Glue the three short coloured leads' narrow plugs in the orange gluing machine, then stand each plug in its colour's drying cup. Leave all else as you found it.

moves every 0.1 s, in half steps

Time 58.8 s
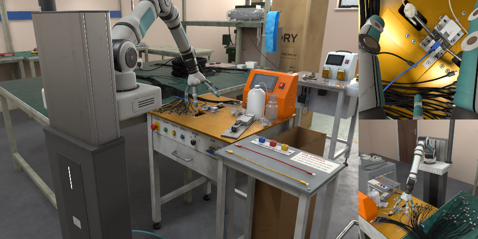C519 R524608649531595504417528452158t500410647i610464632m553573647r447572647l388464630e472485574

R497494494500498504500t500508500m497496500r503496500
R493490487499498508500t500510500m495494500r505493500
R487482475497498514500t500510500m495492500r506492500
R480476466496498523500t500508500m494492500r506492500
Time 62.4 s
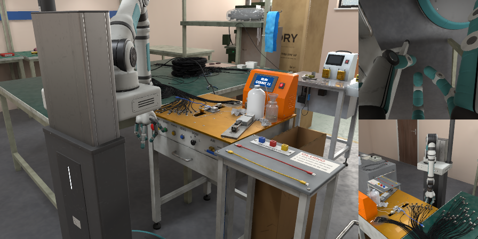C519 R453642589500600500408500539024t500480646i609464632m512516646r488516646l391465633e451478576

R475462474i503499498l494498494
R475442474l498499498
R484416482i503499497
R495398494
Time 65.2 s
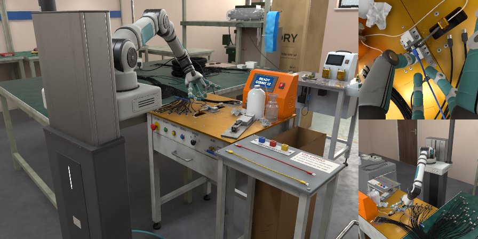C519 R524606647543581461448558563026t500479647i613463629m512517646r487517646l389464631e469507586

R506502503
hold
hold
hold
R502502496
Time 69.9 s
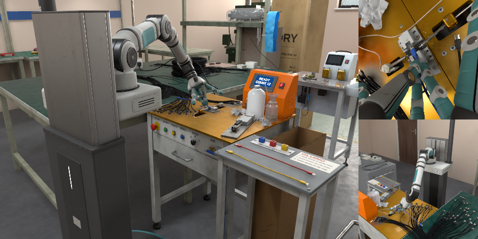C519 R528612645543581460449559563000t500495650i607465635m506505651r493505651l392465634e470511587

R500466498502500500500t500513494i499501501m492491495r509493495l502501501
R500466498i497501502m492492495l504501503
R500466498i496502503l505502504
R500468498i495502504l506502504
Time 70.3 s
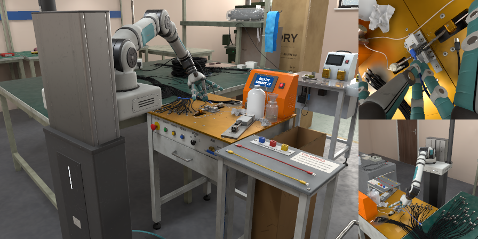C519 R528606645544581460449558563000t500495650i604466637m506506651r493505651l396466636e470506585

R500478498i494502504l506502504
Ri495501503l505502503
Ri498500501l505502503
Ri497501501l505502503
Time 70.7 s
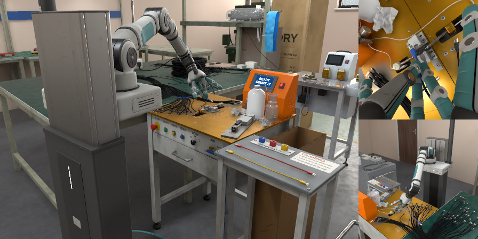C519 R528603645544581460449558563000t500495650i598468641m506506651r493505651l402468641e470505585

Ri497501502l505501503
Ri496501502l504501502
Ri496501502
Ri498501501m491491494
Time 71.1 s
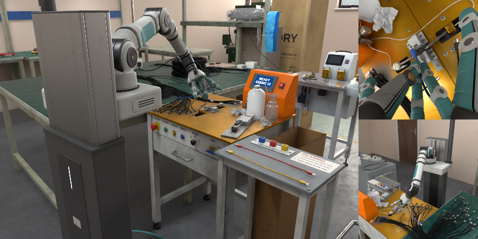C519 R528603645544581460449558563000t500495650i594469643m506506651r493505651l408470644e470505585

R496488498502500502500t500517491i498501501m489488492r511489492
R492474503506500503500t500519490i498501501m488487491r512488491l501500500
R485452508513498507500i497501501l502501501
R481432510519498508500m488486491
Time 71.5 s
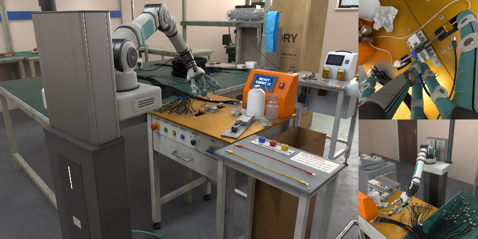C519 R526599647542584464447554566000t500496649i591470644m506506651r494504650l409470644e469499583

R477410506523500512500i498501501
R478392502528504515500
R485380490530506517500t500519489r513489491l501500500
R494378477530510519500t500522487m486483489r514486489
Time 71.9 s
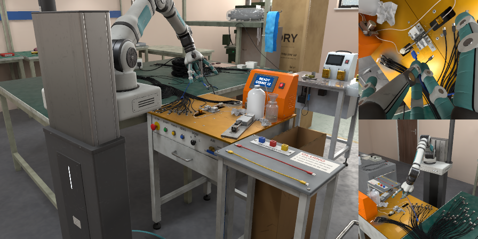C519 R521577648532593481444535575000t500495649i589471645m506505651r493503650l410471645e467479572

R508386459528516519500t500525485m484481487r516484487
R522398441526522519500t500528482m483479484r517482485
R534418422524526518500
R543436409520530516500t500525485i499500500m485482487r516485487l501500501
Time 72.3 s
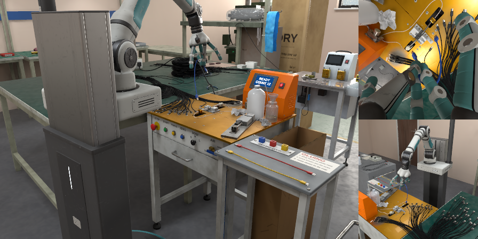C519 R525556637518598497453512588000t500496649i589471645m505505650r493503650l411471645e467462553

R552456398518536514500t500518490i498500501m489487492r513490492
R559472391515540512500i499500500
R564480385513540513500
R566484382511540513500i501500500
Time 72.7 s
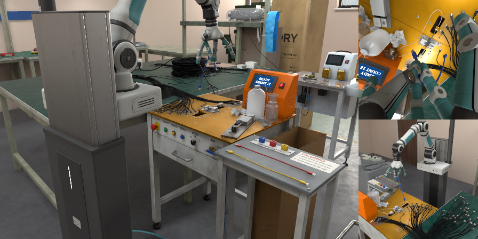C519 R537549615508600505479497598000t500495649i588471645m505505650r492503650l412471646e469454538

R566486382511542511500l499500500
R566488384511542509500
R568494386511542507500
R571500388511542505500
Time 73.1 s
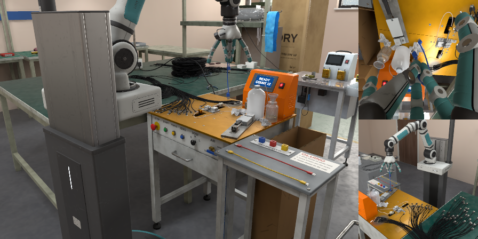C519 R551547590504599512511487599000t500495649i589471645m505505650r492503650l411471646e471451527

R575504392510544501500l500500499
R577510393508544499500l499500499
R577516395508542497500l500500499
R576520398508542495500
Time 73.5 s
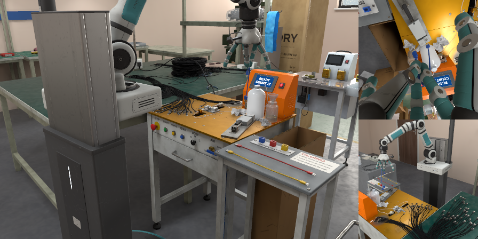C519 R568549568508598518541480589000t500495649i589471645m505505650r492503650l411471645e476452520

R570534404507540493500t500521488m487485490r514488490
R565548413507536493500l500500501
R554566424509530493500
R541580431509526491500t500524486m486483488r516486488
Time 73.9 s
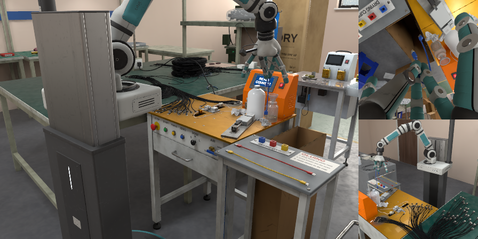C519 R583560550517596521563473573000t500495649i589471645m506505650r493503650l410471645e483455515

R524590439509520489500t500527483m484481486r517484486l501500500
R507592449509514489500t500529481m482478484r518481484
R491586457507508489500t500531479m481476482r520479482
R480578460507506489500t500532478m480475481r520478481
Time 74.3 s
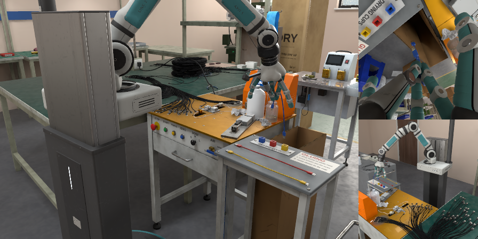C519 R586579538526593525568464564000t500496649i589471645m505505651r493503650l412471645e490458512

R472566465507502491500t500531479m481476482r520480482
R466558467507500491500t500525485i499500500m485482487r516485487l501501500
R467546473507500491500t500518490i498501501m489487492r513490492l502501501
R469538475507500491500i499500500l501500500
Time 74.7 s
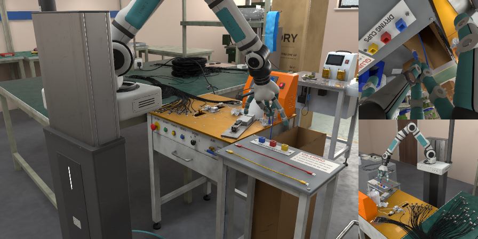C519 R581592531532590530566456561000t500496649i588471646m505505650r492503650l413472646e493460509

R474530479507500491500l499500500
R480522482505500493500i501500499
R485514488504500496500
R491510491
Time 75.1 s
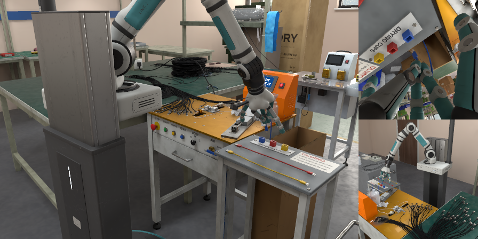C519 R577598528536587533564451559000t500495649i588472645m505505650r492503650l411471645e494461506

R494504497502500498500
hold
R498498500
hold
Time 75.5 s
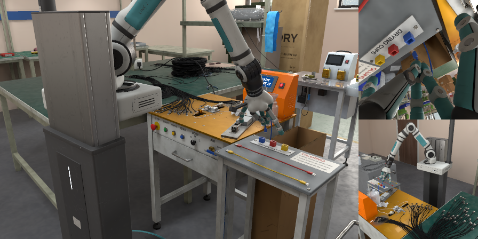C519 R576598527537586534564450558000t500495649i588471645m505505650r492503650l411472645e494461506

hold
R498498500500502502500
R498498500498504504500
R498496502497506506500
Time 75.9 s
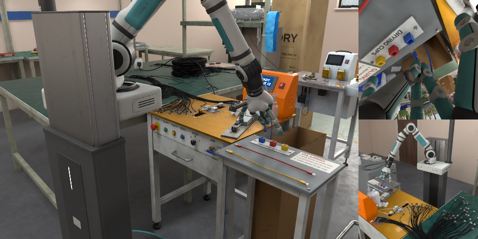C519 R576599527536587533565451558000t500495649i588471645m505505650r492503650l411472645e494461506

R498496502495508509500
R498498502493512513500
R498500502494514515500
R498498504493514513500
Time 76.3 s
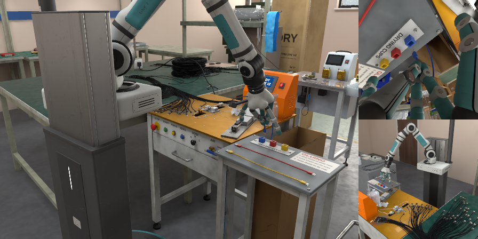C519 R576599528531591526574459554000t500495649i588471645m506505650r492503650l411472645e494461508

R498498502493514513500
R498498502493514513500
R498498502493512511500
R498498500495508509500
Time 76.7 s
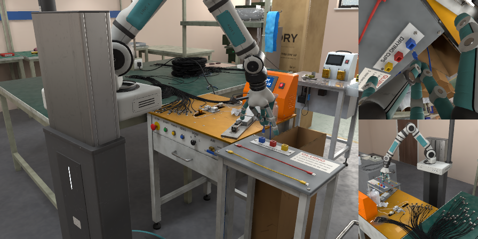C519 R576599528525595519582469549000t500495649i588471645m506505650r492503650l411472645e494461510

hold
R498498500500502502500
R498498500
hold
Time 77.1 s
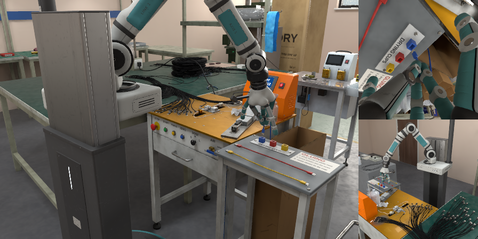C519 R576599528523596518583471547000t500495649i588471645m506505650r492503650l411472645e495462511

hold
hold
hold
R496498500
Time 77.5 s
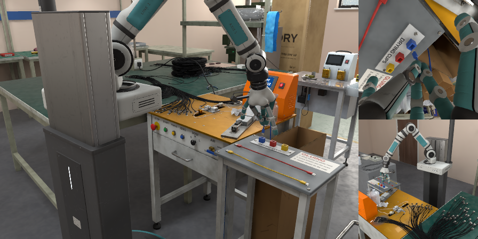C519 R576599528523596518583471547000t500495649i588471645m506505650r492503650l411472645e495462511

hold
hold
hold
R496500496502500502500
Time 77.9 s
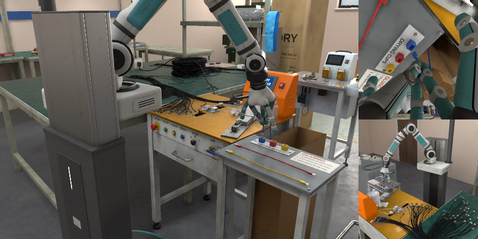C519 R575599529523596518583471547000t500495649i588471645m506505650r492503650l411472645e495462511

R495502494504502504500
R495502494504502504500
R495502494504500504500
R498502496
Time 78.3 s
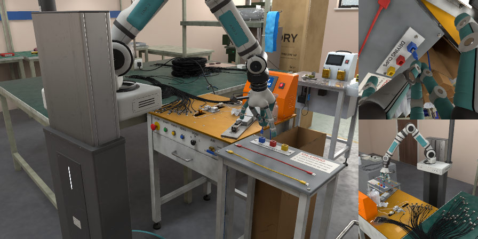C519 R575600528520596521585472546000t500495649i588471645m506505650r492503650l411472645e495462510

R502506498
R504508502
R506508501
R506506499
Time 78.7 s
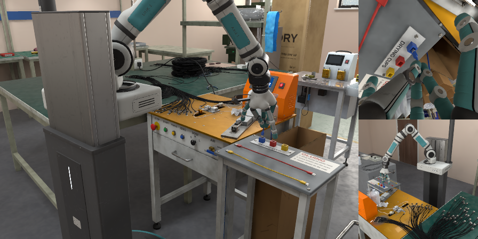C519 R576601528520596521585472546000t500495649i588471645m506505650r492503650l411472645e497464510

R504504500
R500502498
R496500498
R492500497
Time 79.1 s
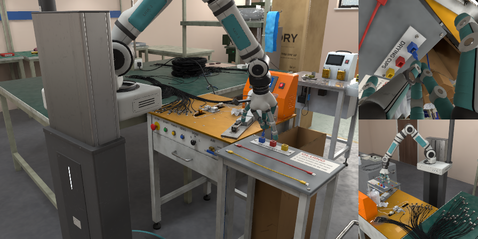C519 R576602528520596521585472546000t500495649i588471645m506505650r492503650l411472645e498464510

R490500497
R492504499
R496506498
R498506498
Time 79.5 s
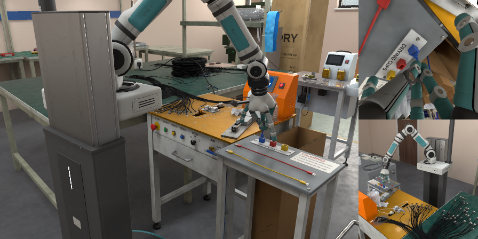C519 R575604527520596521584472546000t500495649i588471645m505505650r492503650l411472645e498464510

hold
Rt500520489m488486491r514489491
Rt500523487m486484489r515487489
Rt500528482i501499500m483480485r518483485l499499499
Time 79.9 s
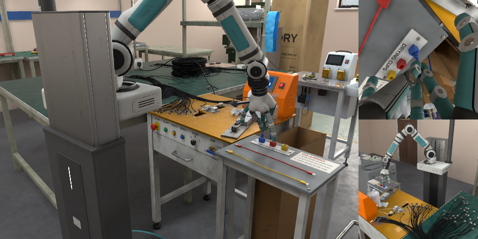C519 R575604527520596521584472546000t500496649i589471645m505505651r492503650l411472645e498464510

R496502500t500536475m479473478r523476478
R496504500t500537472m478472476r523475476
R498504500t500526482i506498497m485482486r516484486l493498497
Rt500504493i513496492m496496493r505499493l484495491
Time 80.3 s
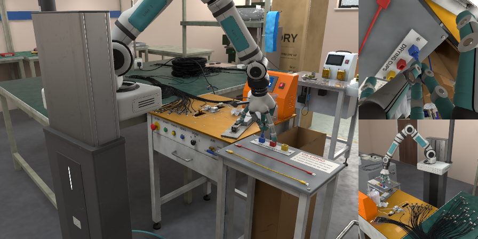C519 R575604527521596521584472546000t500496649i593470643m505506651r492503650l407470643e499465510

Rt500487498i517495489m505509496r496511497l482494489
Rt500484497i516495489m506511497r493515499l486496490
Rt500483499i512496491m509514498r495514498l491497492
Rt500493500m505509498r498510498l494498495
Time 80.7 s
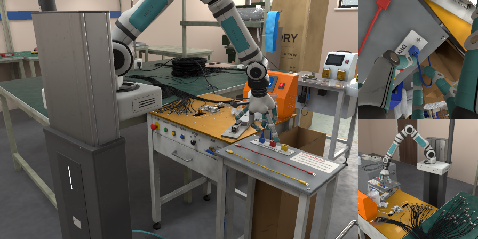C519 R575605527520596521585472546025t500480646i611464631m512516646r487516646l390464631e499465510

Rm502502500r500502500
Rt500501501m499499501r501499501
hold
Rm499498500
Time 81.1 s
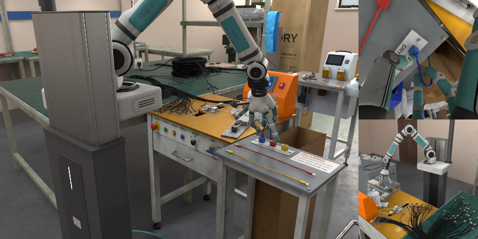C519 R575605527520596521585472546025t500480647i612463630m512517647r488517647l387463629e499465510

hold
hold
R498500500498500502500
R500504502
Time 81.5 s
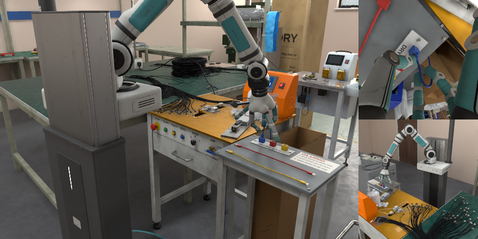C519 R575605528519596520585473546024t500480647i612463630m512516647r488516647l387463629e499465510

R505508506496500504500
R505512506494500505500
R504510504494500505500
R502506502496500504500
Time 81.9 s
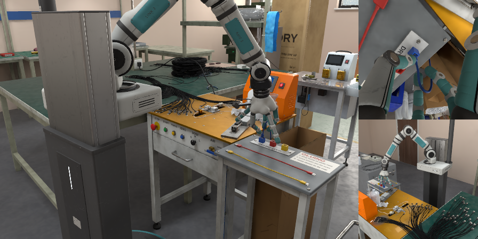C519 R576607528516597517586478547024t500480647i612463629m512516647r488516647l387463629e501467511

hold
hold
hold
Rt500503500m498497500r502497500
Rt500505500m497496500r503496500
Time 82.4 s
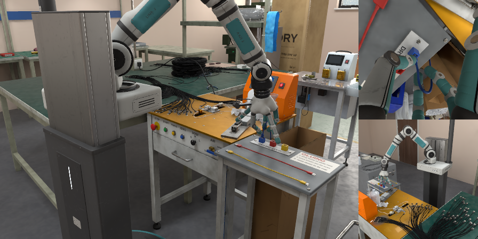C519 R576607529515597516586479547021t500482647i612463629m511515647r489515647l387463629e502468512

Rt500505500m497496500r503496500
Rt500505500m497496500r503495500
Rt500505500m497496500r503495500
Rt500505500m497496500r503495500
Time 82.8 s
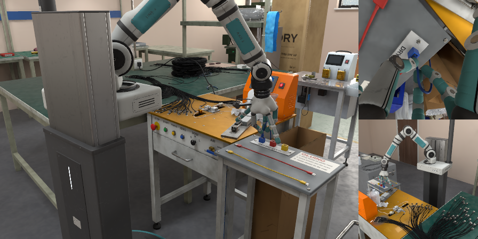C519 R577608529515597516586479547009t500488647i612463629m508510647r492510647l387463629e502468512

Rt500505500m496495500r504495500
Rt500506499m496495499r505494501
Rt500506500m495494502r505494501
Rt500507499m494494500r506493499
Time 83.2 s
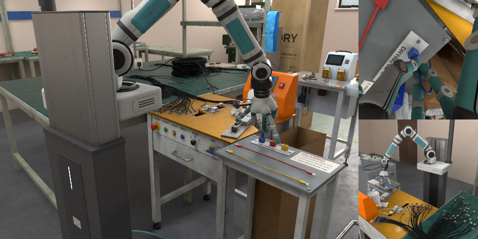C519 R576607529515597516586479547002t500492649i612463629m506507651r494507651l387463629e502468512

Rt500502499m494493498r506493497
Rt500511494m492491495r508491495l501500501
Rt500525483i498501502m485481486r516481486l504501503
Rt500536472i495502505m478472476r523472476l506502505
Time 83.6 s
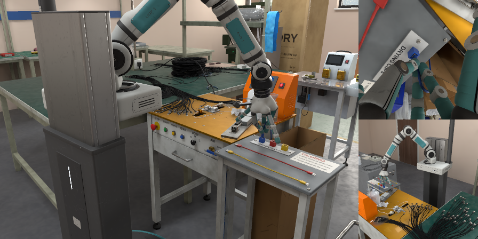C519 R576607529515597516586479547000t500490649i612464630m505503650r494505651l390464631e502468512

Rt500539468i493502506m476470473r525469472l506502505
Ri493502506l506502505
Ri494502505l506502505
Ri494502505l506502504
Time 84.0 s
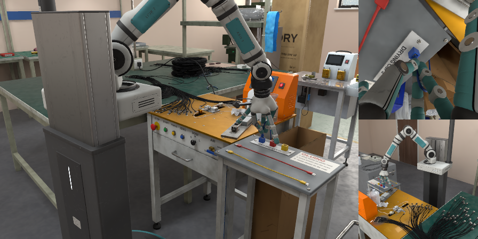C519 R576607528515598516586479547000t500490649i604466637m505500649r495504650l397466637e502468512

Rl506502504
Rl506502504
Rl507502504
Rl507502504
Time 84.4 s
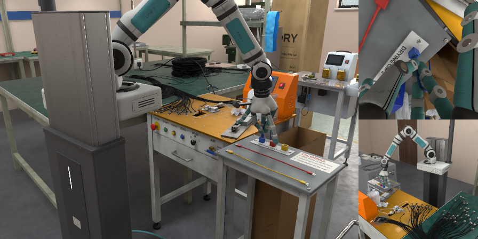C519 R576607528515598516586479547000t500490649i600467640m505500649r495504650l405469642e502468512

hold
Rl505502502
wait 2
R500504502
R500510502
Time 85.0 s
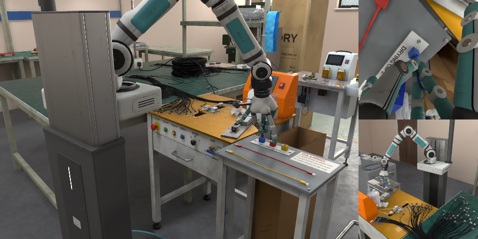C519 R576607528515598516586479547000t500490649i600467640m505500649r495504650l411471645e502468512

R498514500
R496520498
R496524498
R494526497500500500500
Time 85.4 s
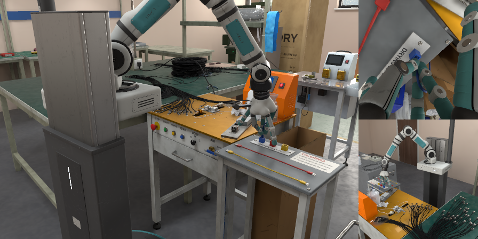C519 R576609528516597516586479547000t500490649i600467640m504500649r495504650l411471645e503469512

R494524497
R494524499
R496524498
R496528498t500538468m477475475r524470473
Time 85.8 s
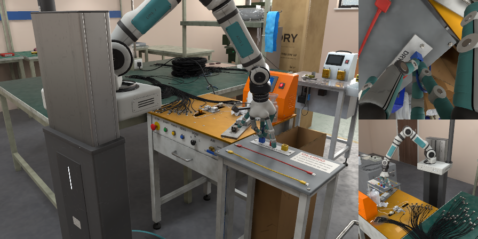C519 R576611527516597516586478547000t500490649i600467640m504500648r495504650l411471645e504470512

R496532500t500535473m479478479r522473477l499500500
R496536500t500532477m481481483r520476481l498499499
R494538501t500528481i501500499m484484486r517480484l496499499
R494540501t500524485i503499498m486488490r515483488l495498498
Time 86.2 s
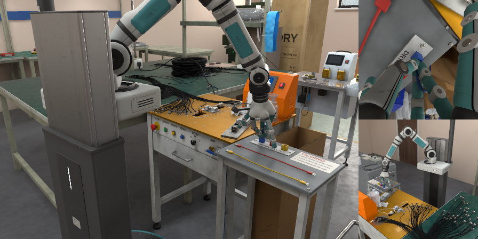C519 R576611527517597516585477547000t500490649i600467640m505500648r495504650l409470644e504470511

Rt500520488m489491493r512487491l494498497
Rt500516491m492495495r510490493l494498496
Rt500512494i504499497m494498497r507493495l493498495
Ri504499496l493498495
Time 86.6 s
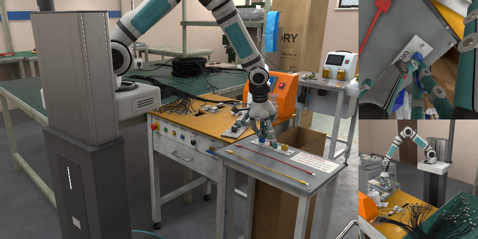C519 R576611527517597516585477547000t500490649i604466637m505500649r494505651l401468640e504470511

Ri505499496l494498496
Rl495498497
Ri504499497l497499498
R496530502t500506496i503499497m497501500r503495498l497499498
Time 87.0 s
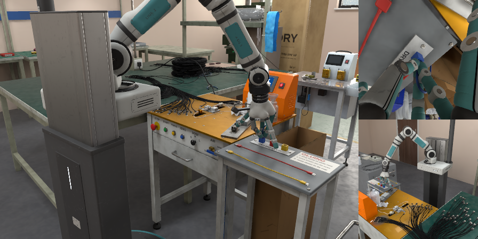C519 R575611527517597516585477547000t500491649i608465634m505500649r495506651l394465635e504470511

R496522502t500494498i503498497m503510501r497505499l495499496
R496516502t500487498i504498496m510519500r492512496l494498494
R496508500t500482500m510520498r490514496
R498498498t500490499m511522499r491513497l497499497
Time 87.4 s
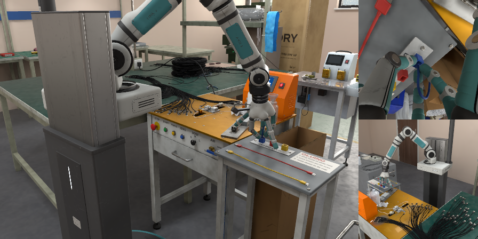C519 R575612528516597516586479547020t500479647i612464630m510511647r490514647l391464632e504470512

R500488498m506512499r495507500l498499498
Rm502503500r498502500
Rl496499496
R498498500m499498501
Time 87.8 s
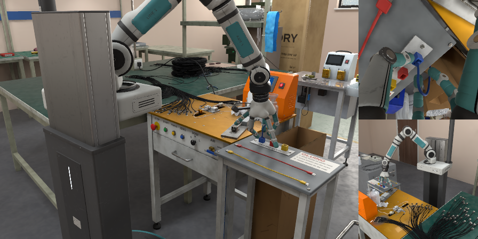C519 R575611527515598516586479547035t500475646i612463629m515521646r485520647l390464632e503469511

hold
R498492498l497499497
R496486496t500500501
R493474495
